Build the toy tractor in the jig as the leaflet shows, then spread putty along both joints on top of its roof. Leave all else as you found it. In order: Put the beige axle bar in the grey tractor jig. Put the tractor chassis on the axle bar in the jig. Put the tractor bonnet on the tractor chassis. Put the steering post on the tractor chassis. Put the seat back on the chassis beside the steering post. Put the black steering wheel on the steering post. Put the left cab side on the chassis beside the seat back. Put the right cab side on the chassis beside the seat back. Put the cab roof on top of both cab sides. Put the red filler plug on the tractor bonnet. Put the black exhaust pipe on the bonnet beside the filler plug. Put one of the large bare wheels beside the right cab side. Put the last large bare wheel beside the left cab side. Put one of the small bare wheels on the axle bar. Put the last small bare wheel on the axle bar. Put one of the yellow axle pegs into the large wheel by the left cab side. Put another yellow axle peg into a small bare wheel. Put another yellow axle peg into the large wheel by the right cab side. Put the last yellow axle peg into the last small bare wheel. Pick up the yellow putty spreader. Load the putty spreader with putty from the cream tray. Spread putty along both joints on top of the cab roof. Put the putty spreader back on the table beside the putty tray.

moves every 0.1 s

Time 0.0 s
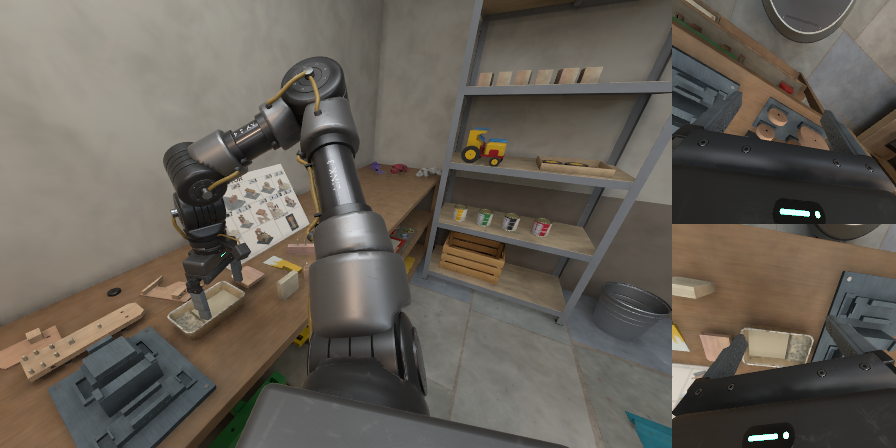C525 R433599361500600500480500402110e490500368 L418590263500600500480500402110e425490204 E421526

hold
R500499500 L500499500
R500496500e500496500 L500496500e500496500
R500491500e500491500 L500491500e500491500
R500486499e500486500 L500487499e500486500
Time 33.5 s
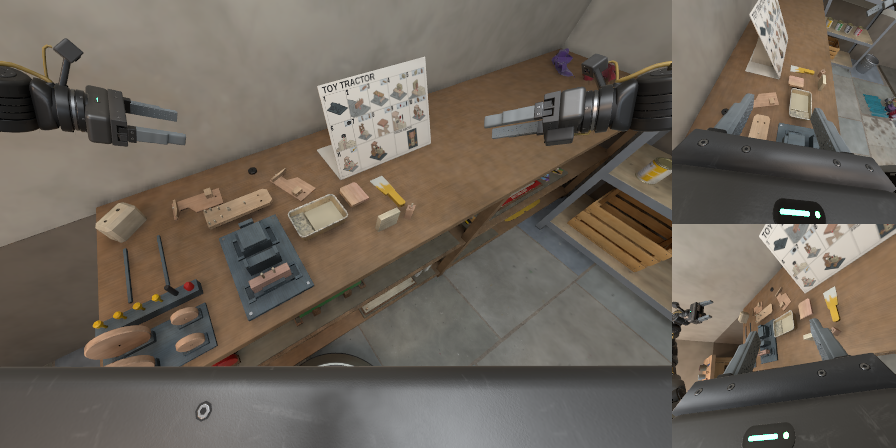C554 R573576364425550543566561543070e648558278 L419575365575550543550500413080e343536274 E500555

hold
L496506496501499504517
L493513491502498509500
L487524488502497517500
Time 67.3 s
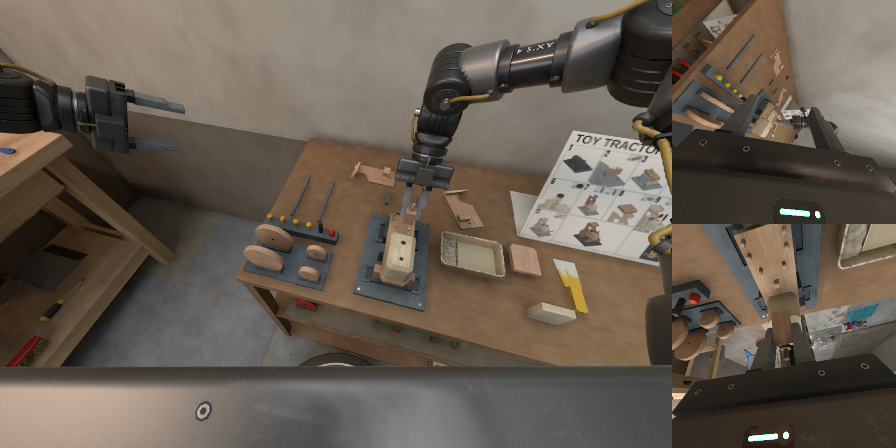C554 R540619340486586452596501474022e586526329 L419576365575551543544414525071e343545275 E500555

R501520500
R501525500
R501525500
R500520501
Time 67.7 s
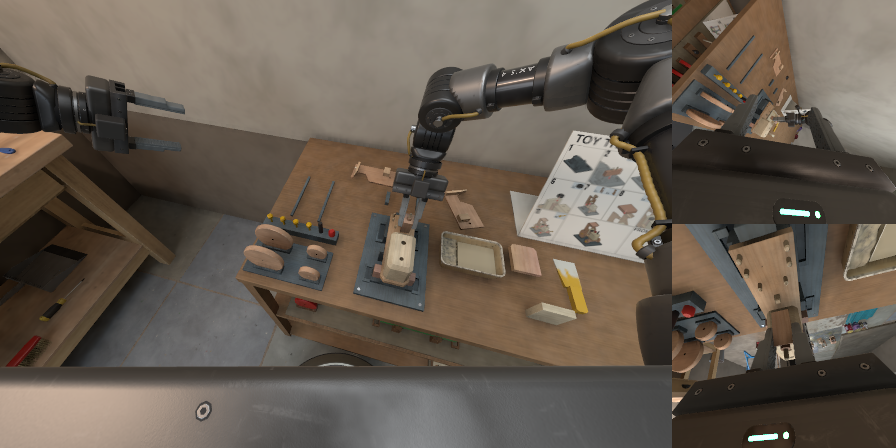C554 R540628340486586452596501474022e586533331 L419576365575551543544414525071e343545275 E500555

R500515501501500500500
R500512499
hold
R500502500
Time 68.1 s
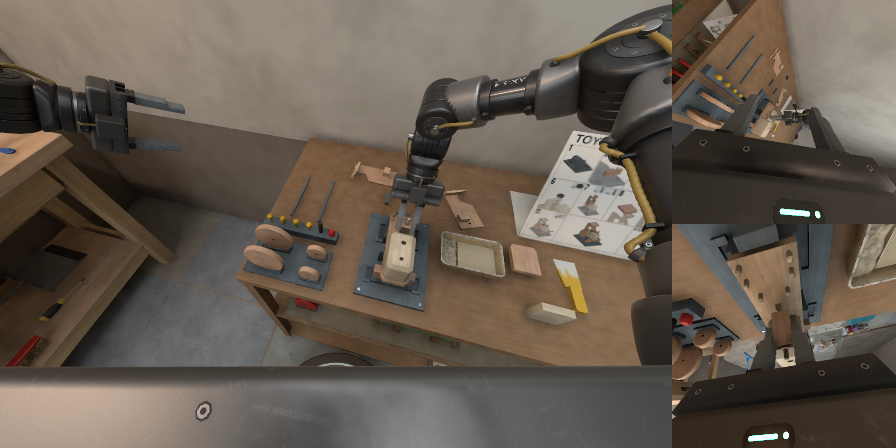C554 R540632340486587452596501474022e585536332 L419576365575551543544414525071e343545275 E500555

hold
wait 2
R499501499
R498502499
R498504500
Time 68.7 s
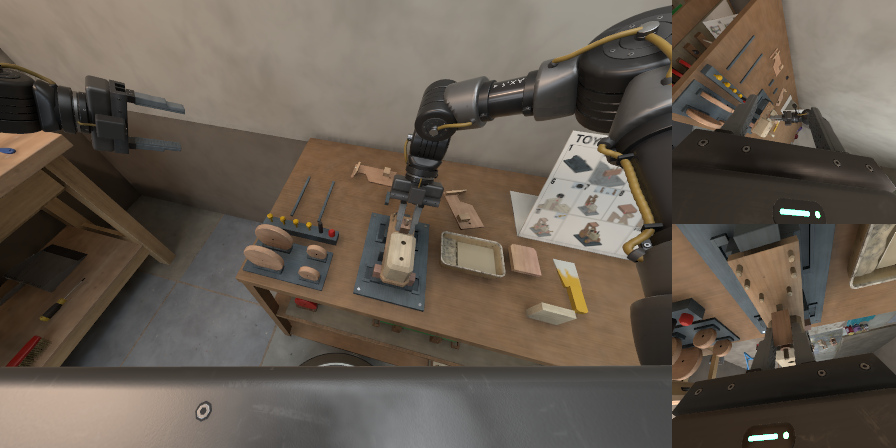C554 R539632340486587452596501474022e585537332 L419576365575551543544414525071e343545275 E500555

R499505500
R500506500
R500505500
R500505500
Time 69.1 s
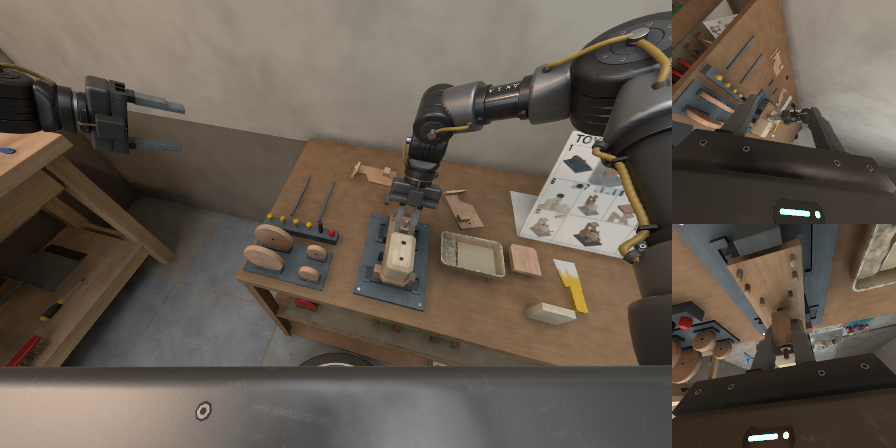C554 R539634340486587452596501474022e585538332 L419576365575551543544414525071e343545275 E500555

R500507500500500500500
R500507500
R500506500
R500506500
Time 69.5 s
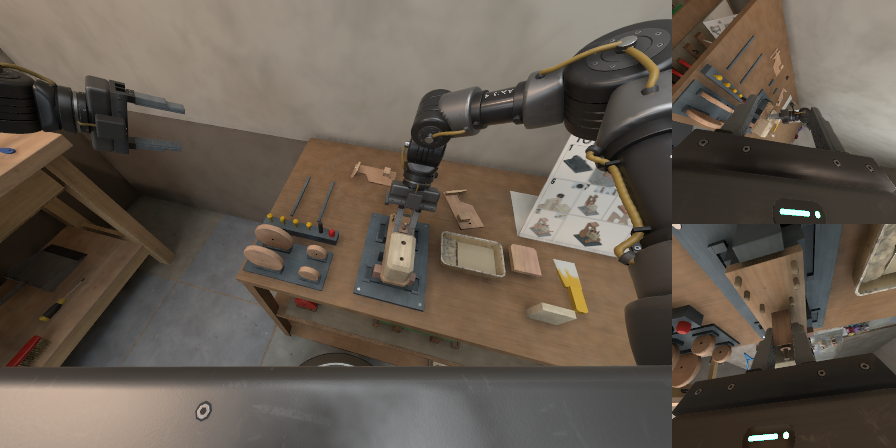C554 R539637340486587452596500474022e584540332 L419576365575551543544414525071e343545275 E500555

R501505500
R501506500
R500500500
hold
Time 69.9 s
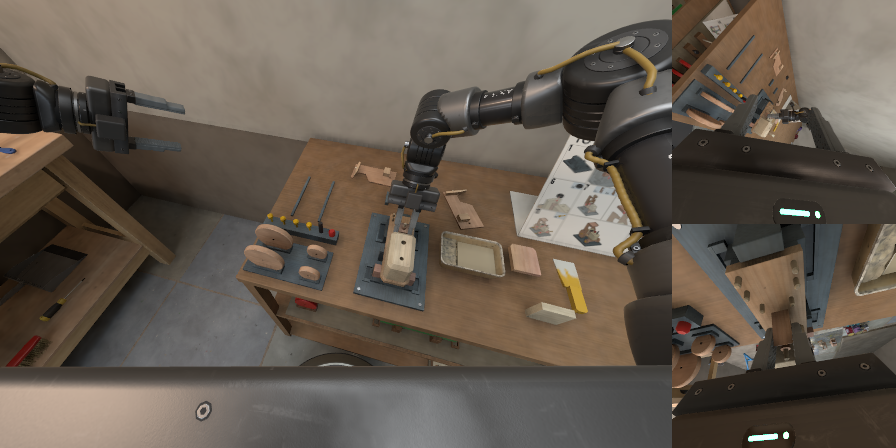C554 R539637340487587452596500474022e584540333 L420576365575551543544414525071e343545275 E500555

hold
hold
hold
hold
